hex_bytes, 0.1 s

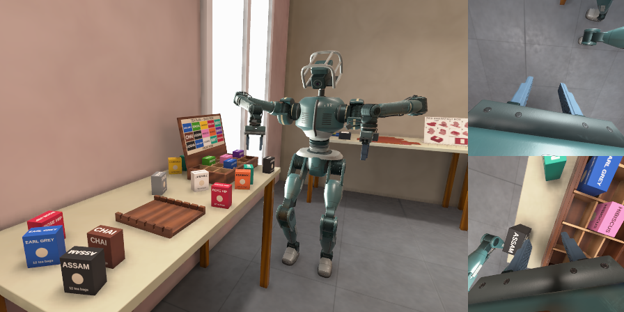R 116 268 1398, -1 98 -18, -100 -3 -9, 60. L 606 253 1167, -1 100 0, 55 1 83, 51. Base. Camera 405, 0 22 98, 100 -2 0

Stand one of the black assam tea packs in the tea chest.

7F17787FE7DF7FF8EA750800800800800800800897800800800
